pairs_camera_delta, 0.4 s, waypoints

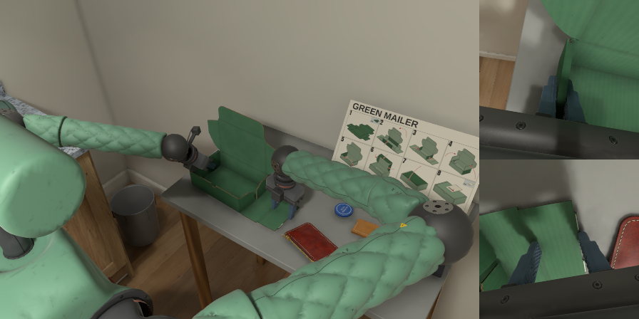R 136 158 1368, 1 74 67, 74 44 -51, 54. L -103 18 1545, 49 26 83, 74 38 -55, 9. Base. Camera 1007, -7 -78 -63

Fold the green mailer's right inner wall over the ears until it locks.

R: position x=-10 y=-23 z=-10 rotation rx=+0.4 ry=-0.2 rz=+0.1 grip=-1 | L: position x=+1 y=+1 z=+0 rotation rx=-0.2 ry=+0.1 rz=+0.0 grip=-9 | base forward=+0 left=+0 turn_left=+0.0
